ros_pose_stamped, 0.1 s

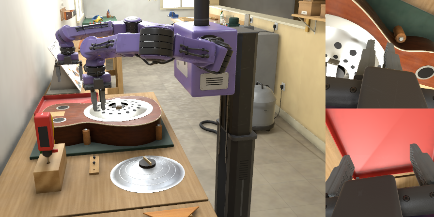R 607 -353 140, 0 0 -100, 100 0 0, 94. L 469 136 144, 0 1 -100, 98 18 0, 18. Base. Camera 439 1377 552, -15 -93 -32, -99 17 -2
right_pose: {position: {x: 0.6067, y: -0.3532, z: 0.1397}, orientation: {x: 0.708, y: 0.706, z: 0.000, w: 0.001}}
right_gripper: {position: 0.0940}
left_pose: {position: {x: 0.4693, y: 0.1356, z: 0.1439}, orientation: {x: -0.642, y: -0.767, z: -0.001, w: 0.004}}
left_gripper: {position: 0.0180}
base: {forward: 0.0000, left: 0.0000, turn_left: 0.000}

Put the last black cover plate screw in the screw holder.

right_pose: {position: {x: 0.6065, y: -0.3535, z: 0.1399}, orientation: {x: 0.708, y: 0.706, z: 0.000, w: 0.001}}
left_pose: {position: {x: 0.4659, y: 0.0638, z: 0.1427}, orientation: {x: -0.621, y: -0.784, z: -0.001, w: 0.000}}
